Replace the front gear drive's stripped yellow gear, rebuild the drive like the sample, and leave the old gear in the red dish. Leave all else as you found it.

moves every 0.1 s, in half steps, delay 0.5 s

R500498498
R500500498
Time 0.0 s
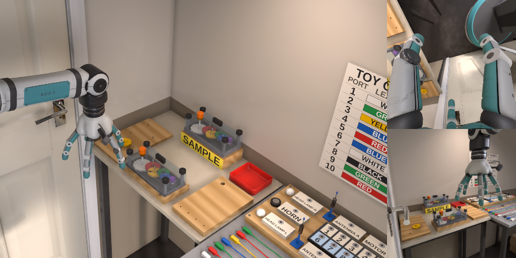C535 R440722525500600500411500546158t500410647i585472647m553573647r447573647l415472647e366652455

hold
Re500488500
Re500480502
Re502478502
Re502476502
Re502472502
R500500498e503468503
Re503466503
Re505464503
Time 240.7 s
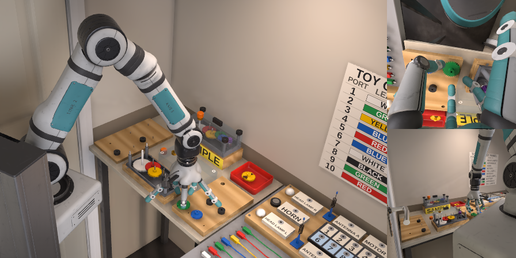C535 R507766530500600500504500600052t500466647i612463629m520527647r480528647l388464630e451621506

R500528500
R500516498500500500500
hold
hold
Rt500502500m499498500r501498500l499499499
Rt500505500m497496500r502496500
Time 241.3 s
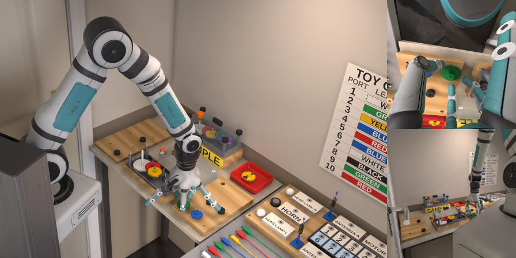C535 R507771530500600500504500600052t500466647i612463629m520527647r480528647l388464630e455624508

Rt500505500m497496500
Rt500505500m497496500r503496500l499500499
Rt500505500m497495500r503496500
Rt500504500r503496500
Rt500505498i499501501m497496498r502497498
Rt500506497i495502504m496495497r503496497l501501501
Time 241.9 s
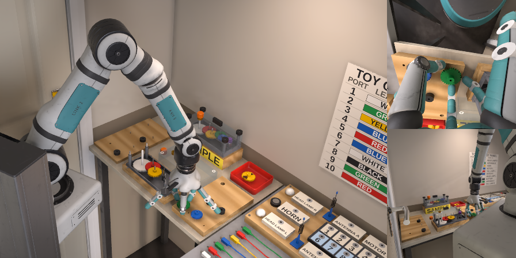C535 R507773530500600500504500600046t500469647i612463629m518525647r482525647l388463630e457625508

Rt500508496i494502505m495493496r504494497l504501503
Rt500508497i494502505m495493497r505493497l506502505
Rt500509496i494502505m495493497r505492497l506502504
Ri494502505l503501503
Ri494502504l502501501
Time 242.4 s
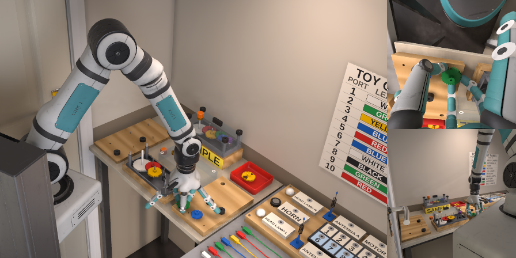C535 R507773530500600500504500600037t500475647i612463630m516522647r484522647l389464631e457625508

Ri494502504
R498494500i494502504l502501501
R498478500500502500500i493502504l505502503
R497460503500504500500i493502504l506502504
R491440514500516500500
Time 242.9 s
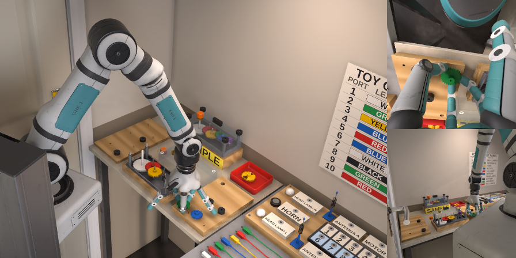C535 R507773530500600500504500600035t500475646i604466637m515520646r485521646l400467640e457625508

R482426531500528500500i495502502l504501502
R471432554500534500500t500510496m495493497l501500500
R461450572500536500500t500512495m494492496r506491496l501500500
R458472585500536500500t500513494m494491495r506490495l502500501
R456490588500536502500m494490495r507490495l503501501
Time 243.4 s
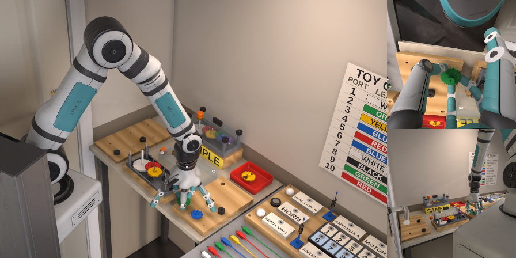C535 R507767531500600500507500600035t500475646i593469643m515520646r485521646l405469643e450621507

R457508583500536502500
R462522576502532502500
R473530551502522502500
R487532525502510500500
R496520509t500510495m495493496r505492496l501500501
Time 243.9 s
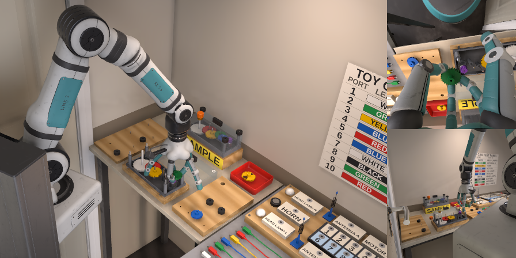C535 R497754549501600499539500592034t500475646i589471645m515520646r485521646l408470644e439617510

R498506500t500508496m496494497r504493497
hold
Rt500509496
Rt500510496
hold
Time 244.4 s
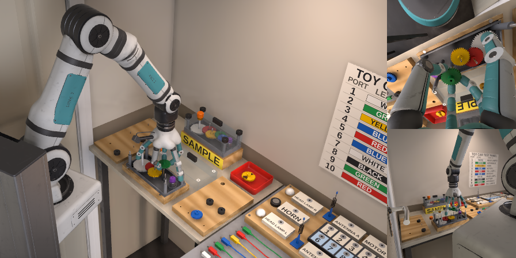C535 R490761564500600499558500582034t500475646i589471645m515520646r485521646l410471645e442621518

hold
R500500498
R500500500
R500502500
R500504498
R500506498
R500506498
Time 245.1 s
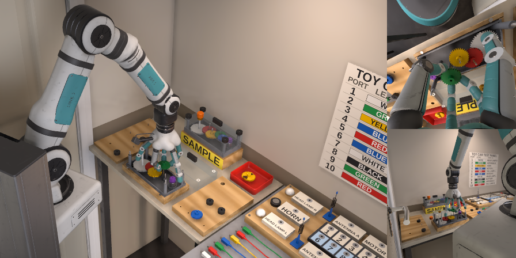C535 R490761564500600500557500582035t500475646i589471645m515520646r485521646l411471646e442621518

R500506498r504492496
Rt500511495m495493497r505491496
Rt500512494m494492496
Rt500513494r506490496
Rm494491496r506490495
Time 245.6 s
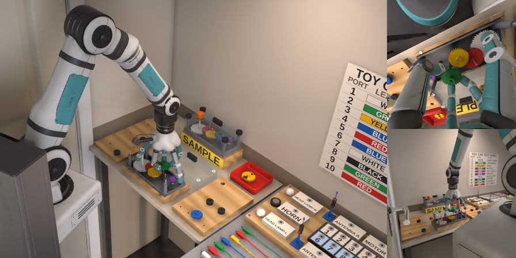C535 R490762564500600500557500582035t500475646i589471645m515520646r485521646l411471646e442621519

R500502498
R500500500
Rt500513494
R498502498
R495502497
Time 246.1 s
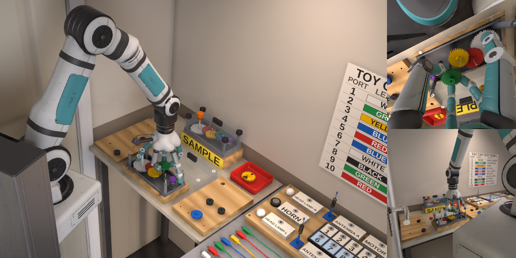C535 R490762564501600500557500582034t500475646i589471645m515520646r485521646l411471646e442621519

R495502495
R497502495
R501502494
hold
R501502496
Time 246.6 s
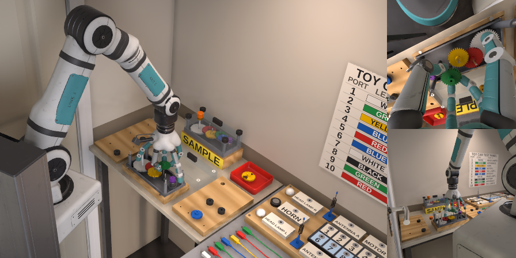C535 R490762565501600500557500582034t500475646i589471645m515520647r485521646l411471646e442621519

R502502498
R502502500
R500502500
R498502500
hold
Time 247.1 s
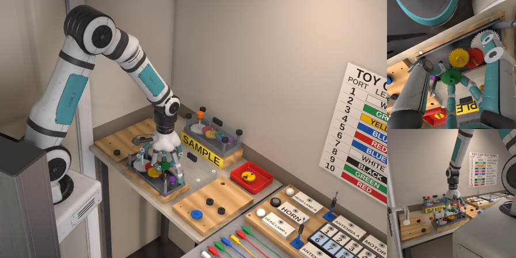C535 R490762564501600500557500582034t500475646i589471645m515520647r485521646l411471646e442621519

R496502499
R497504497
R499506496
R499506496
hold
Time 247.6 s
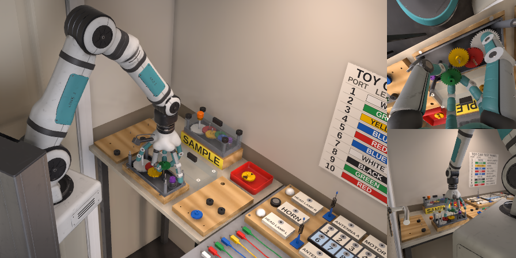C535 R490762565500600500557500582034t500475646i589471645m515520647r485521646l411471646e442621519

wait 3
R499502496
R499500496
R500500498
R499498496
R497498495
R497498497t499510495m495493496r505492496
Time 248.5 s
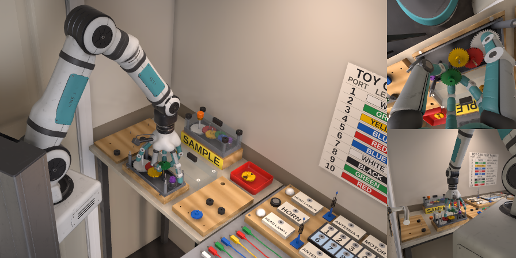C535 R490762564501600500557500582034t500475646i589471645m515520647r485521646l411471646e442621519

R498496502t499509496m496494497r504493497
hold
hold
R500500498
R500502498
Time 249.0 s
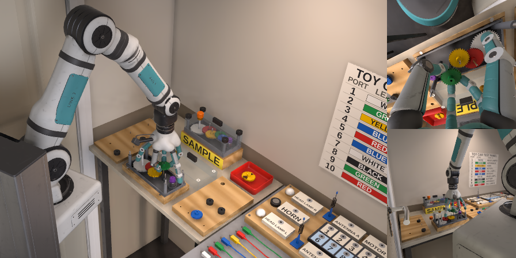C535 R490762564500600500557500582034t500475646i589471645m515520647r485521646l411471646e442621518

R500502498
R500502498
Rt499510495m496493497r505492496
Rt499512495m495492497r505491496
R500498498t499513494m494491496r506490495
R502498500t499513494
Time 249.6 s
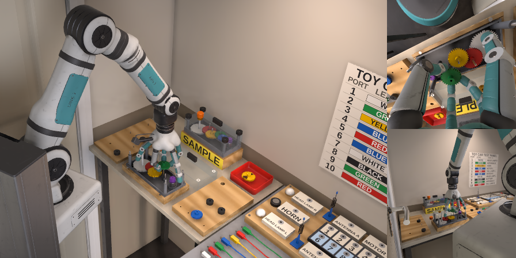C535 R490762565500600500557500582035t500475646i589471645m515520647r484521646l411471646e442621519

Rt499511495m495492496r505491496
R503496497t499508496m497494497r504493497
R503496495
R501500496
R500502498t499509496
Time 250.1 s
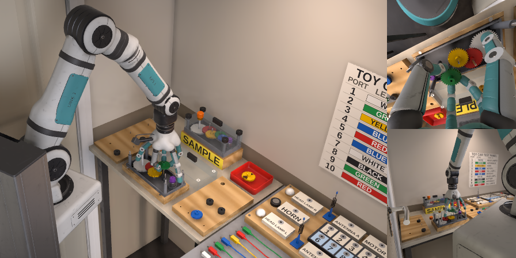C535 R490762565500600500557500582034t500475646i589471645m515520647r485521646l411471646e442621519

R500502498
R500502498
R498502498t499511496m496493497r505492497
Rt499512495m495492496r505491496
R499498496t499513494m494491495r506490495
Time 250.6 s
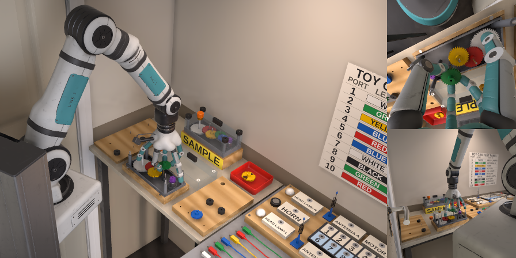C535 R490762565500600500557500582035t500475646i589471645m515520647r484521646l411471646e442621519

Rt499513494
R499498496t499510495m496493497r505492496
R499496494t499508496m498495498r504493497
R499496494t499508496
R499498496t499508496r504494497
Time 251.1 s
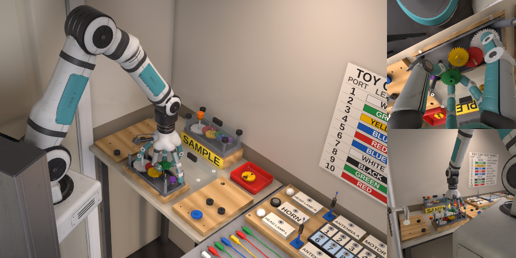C535 R490762565500600500557500582035t500475646i589471645m515520647r484521646l411471646e443621519

R500500498t499509496m497495498r504493497
Rt499510496m496494497r505493497
R500502498t499510496
Rt499510496r505492496
R500502498t499509496
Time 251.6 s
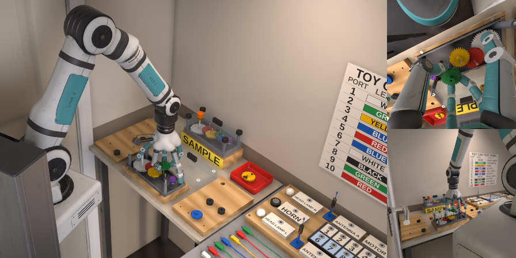C535 R490761564500600500557500582035t500475646i589471645m515520647r485521646l411471646e442621518

R500502498
R500502498t499509496m497495498r504493497
Rt499509496
R500502498t499509496
hold
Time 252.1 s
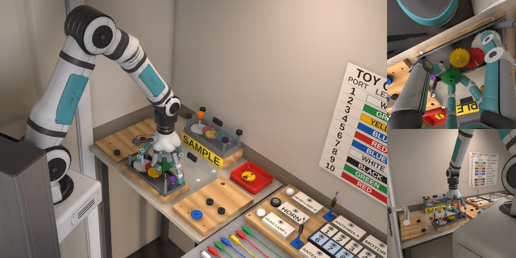C535 R490762564500600500557500582035t500475646i589471645m515520647r485521646l411471646e442621519

R500500498t499508497
R500500498
R500502498t499508497m497496498r503493497
R500502498r503494497
R500502498t499507497
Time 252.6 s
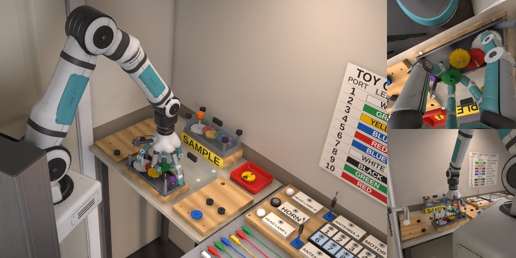C535 R490763564500600500557500582035t500475646i589471645m515520647r485521646l411471646e443622519

Rt499507497i501500500l499500499
R500500498i502499499m498497499l498500499
R500502498i502499499l497499498
Ri502499499
R500500498m498496498r503495498
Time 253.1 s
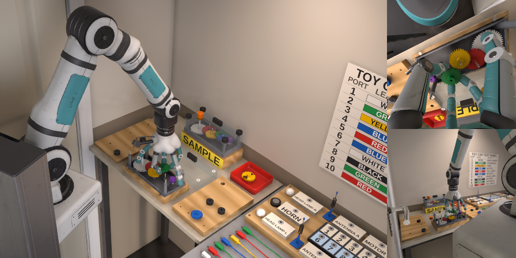C535 R490764564500600500557500582035t500475647i589471645m515521647r485521646l411471646e443622519

R500500498
R500502498
hold
R500502498
R500502498
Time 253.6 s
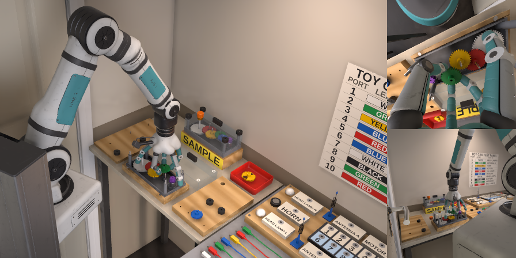C535 R490765564500600500557500582035t500475647i591470644m516521647r485521646l409470644e444622520

R500502498
hold
R500502498
hold
R500502498
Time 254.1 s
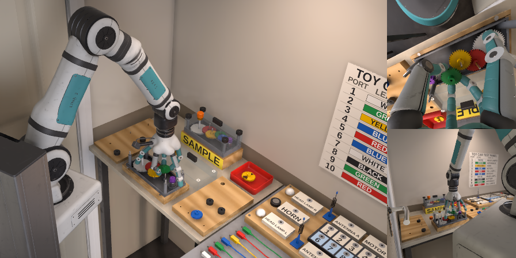C535 R490765564500600500557500582035t500475647i592470644m516521647r485521647l408470644e444623520

hold
R500502498
hold
R500500498
R500500498
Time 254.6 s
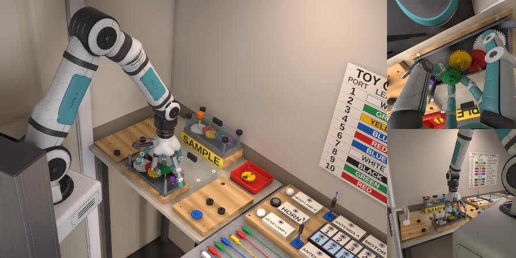C535 R490766564500600500557500582035t500475647i592470644m516521647r485521647l408470644e445623521

R500502498502500500500
R502502498
Rm497497499r503494498
R500500498
R500502498
hold
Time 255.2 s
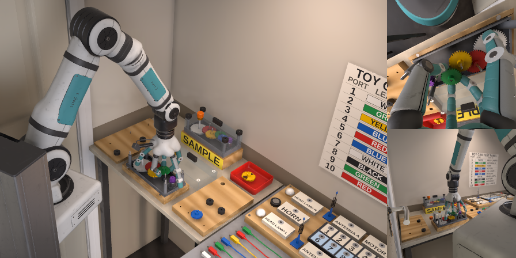C535 R490767564500600500557500582035t500475647i592470644m516521647r485521647l408470644e445623521

R500502498t500506497i501500500r502494497l499500500
Ri503499499m498498499r502495498l498499499
R500502498t500505498i504499498l497499498
Rt500506498l497499498
R500500498t500507497i501500499m497496498r503494497l498500499
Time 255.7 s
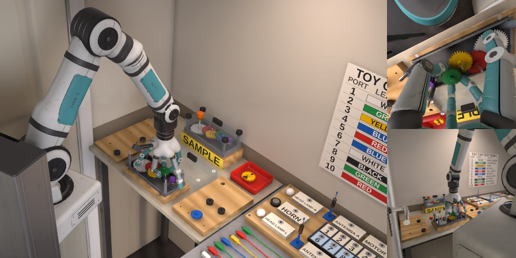C535 R490768564500600501557499582036t500475647i592470644m515521647r485521647l408470644e446624521

R500500498i499500500l500500501
R500502498m498497498
R500502498r503495498
R500502498
Ri498501501m497496498r503494497
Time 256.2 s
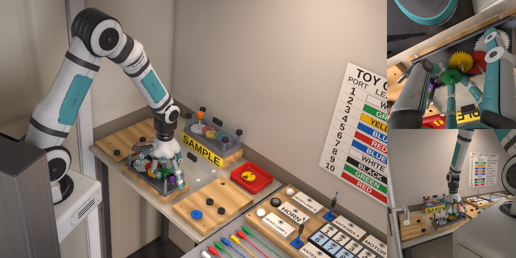C535 R490769564500600501557499582036t500475647i595469642m515521647r484521647l406469642e446624522

R500502498t500508496i497501502m497495498r504493497
Ri496501502m496495498
R500502498t500509496i497501502
Rm496494497r504492496l501500500
R500502498t499510496m495493497
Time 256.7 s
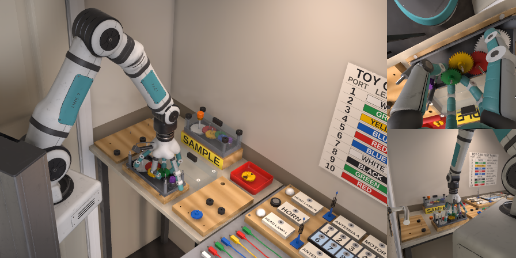C535 R490769564500600501557499582036t500475647i594469642m515521647r484521647l405469643e446624522

Rt499511495r505491496
R500502498t499513494m494492496r506490496l503501501
R500502498502500502500t499514493i499500500m494491495r506490495
Rt499514494l503501502
Rt499513494m494492496l502501501
R500498498t499513494
hold
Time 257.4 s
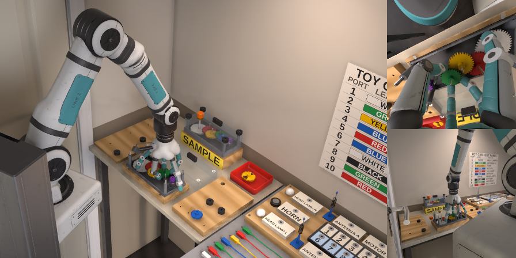C535 R490770564501600501557499582034t500475646i590471645m514520647r484521646l407469643e447625522

hold
hold
hold
Rt499512494m495492496r506491495
Rt500506497m498496498r503496498
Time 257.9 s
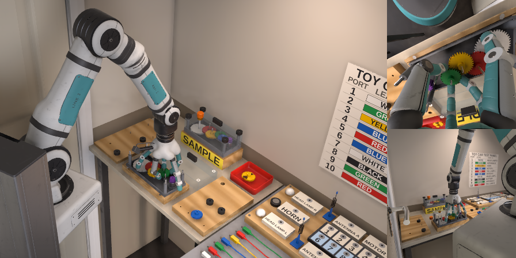C535 R490770564500600502557499582035t500475646i589471645m514521646r484521646l411471645e447624522

Rt500499500m500501500r500500501
Rr499500500
Rt500499500m500501500r499500500
Rm501501500r499501499
Rt500498500m501501500r499502500
Rt500496500m502503500r498504500
Rr498503500
Ri511497494m502503500r499502500l489496494
Ri516495491l485495491
Rm502501500l482494488
R500496498i512496491m501500500l488496491
R500484498i509497492l491497493
R500466498i508498494l494498495
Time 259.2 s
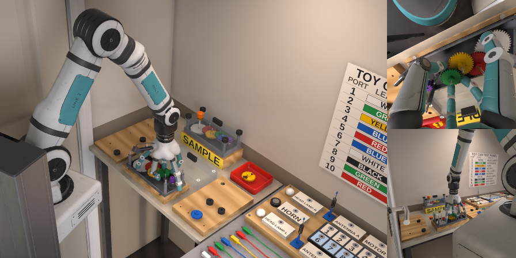C535 R490770564500600502557499582044t500470647i589471645m516524647r482525647l411471645e447624522

R503446493500494500500
R507428486500484500500
R519428465500464500500
R536440441500442498500
R548460424498430498500
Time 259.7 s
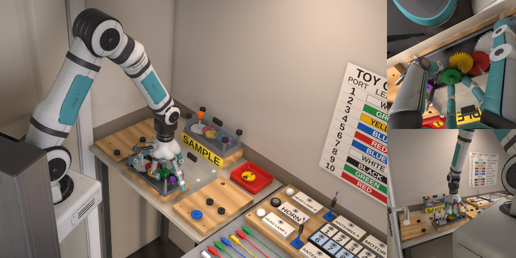C535 R490768564500600502557499582046t500469647i609464632m518526647r481525646l390464632e445623520

R551476417498426500500
R552492413498426500500
R554504412498426498500
R553518414498426498500
R551530417498426498500
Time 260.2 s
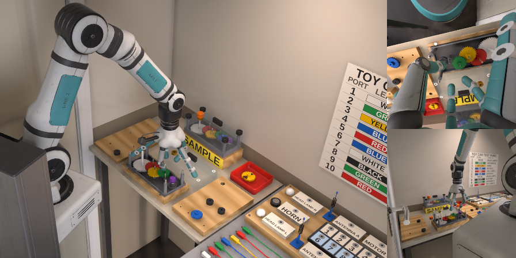C535 R494752557500600502533498594046t500469647i613464629m518526647r481525646l388463630e438617510

R545544424500428498500
R537556436500432498500
R525558457498450498500
R514550479498472498500
R505532493500486498500
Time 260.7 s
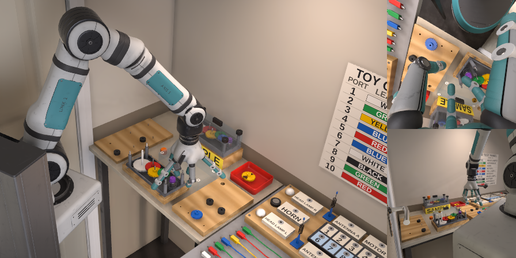C535 R509751533499600501464499593046t500469647i613464630m518526647r481525646l388463630e443617503

hold
hold
R498498498
hold
hold
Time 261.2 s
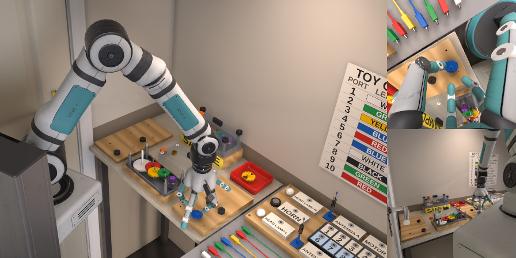C535 R519765519499600500421499562046t500469647i613464630m518526647r481525646l388463630e457624502

R498514500
R496530499
R498534498
R498528500
R498516500
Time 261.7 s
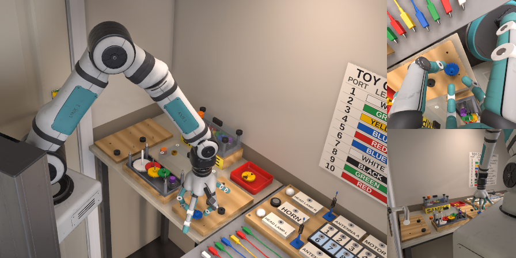C535 R519766519500600500421500561046t500469647i613464630m518526647r481525646l388463630e457624502

hold
hold
Rt500502500m499498500r501499500
Rt500505500m497496500r503496500
Rm497496500
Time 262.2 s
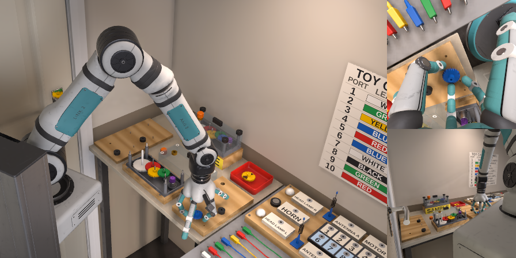C535 R518773519500600500421500561046t500469647i613464630m518526647r481525646l388463630e462627503

Rt500505500m497496500r503496500
Rt500505500m497495500r503496500
Rm497496500r503496500
Rt500502499m498498499r502498499
Rt500506497i497501503m496495497r504495497l503501503
Rt500511494i494502505m494492495r506492495l506502505
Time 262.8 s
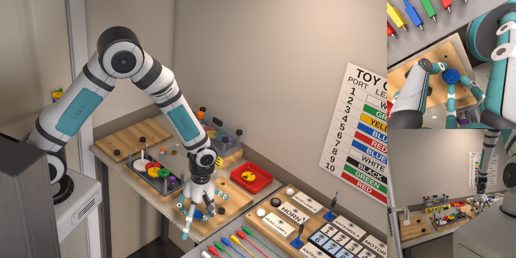C535 R518773519500600500421500561037t500474647i613464630m516522647r484521647l388463630e462627503

Rt500513494m494491495r506491495
Ri494502505l506502505
Ri494502505m494491495l506502505
Ri494502505r506491495l506502505
Ri494502504l506502504
hold
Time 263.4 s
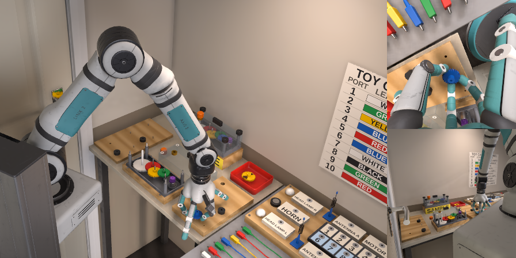C535 R518773519500600500421500561029t500478646i609465633m513518646r486519646l392465633e462627503

Ri497501502l503501502
R500494498i495501503l505502503
R498478500500498500500
R495458503500494500500
R487438515500476500500
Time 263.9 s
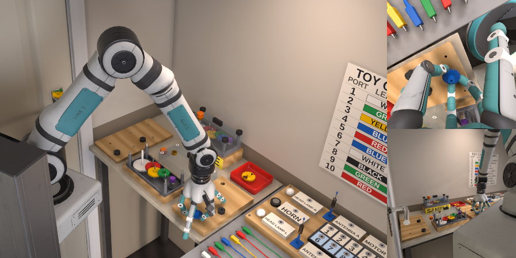C535 R518773519500600500421500561029t500478646i599468640m513518646r486519646l401468640e462627503

R478426530500456500500i498501501l502501501
R465428547500446500500
R455438563500440500500
R447454573500438500500i498500501l502500501
R444468578500440500500
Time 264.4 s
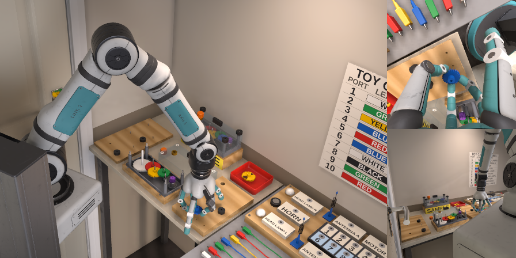C535 R518767520500600500418500557029t500478646i595469643m513518646r486519646l406469643e459625503

R442486581500440502500
R444502580500440502500
R449524575500442502500
R457540563502448502500
R473546537502468502500
